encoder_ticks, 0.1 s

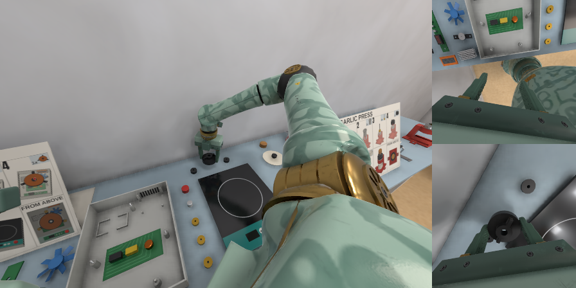R joints -40 110 24 100 119 -71 113, 439 -470 59, 2 0 -100, -96 -29 -2, 64. L joints 125 20 -89 127 147 -101 82, 301 36 250, 0 0 -100, -82 -58 0, 70. Torso joints 288. Base. Head -56 37. Camera 135 -73 517, 44 -66 -61, -83 -56 0
1590,3303,2318,3184,3400,1244,3329,64,3469,2276,1035,3487,3715,901,2976,70,288,0,0,2048,1410,2471

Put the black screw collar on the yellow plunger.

1683,3300,2304,3270,3421,1165,3434,58,3472,2276,1036,3487,3717,901,2976,70,287,0,0,2048,1410,2471
